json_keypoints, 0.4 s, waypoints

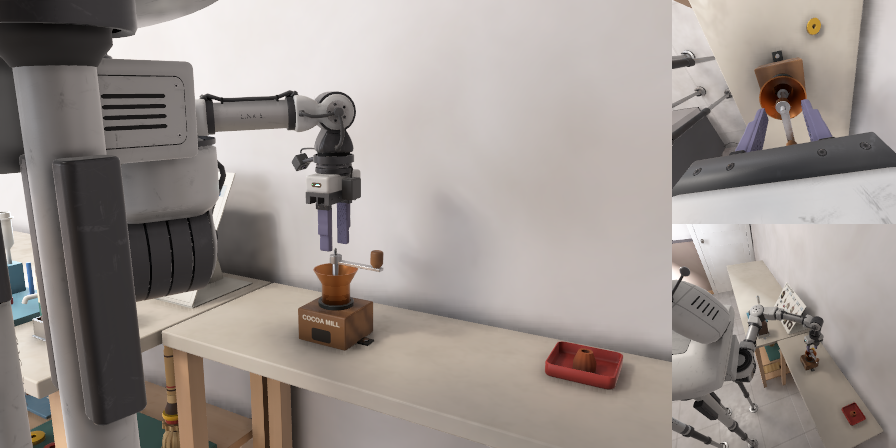R 662 179 178, 1 1 -100, 96 27 1, 48. Base. Camera -24 -544 425, 67 71 -21, 72 -69 -1
{"arm": {"points": [661.7, 178.6, 298.0, 629.8, 170.2, 177.7, 695.1, 188.4, 178.3]}, "base": [0.0, 0.0, 0.000]}

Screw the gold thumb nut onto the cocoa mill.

{"arm": {"points": [689.4, 230.2, 314.2, 664.6, 207.8, 194.0, 715.0, 253.0, 194.3]}, "base": [-0.1, 0.1, 0.000]}
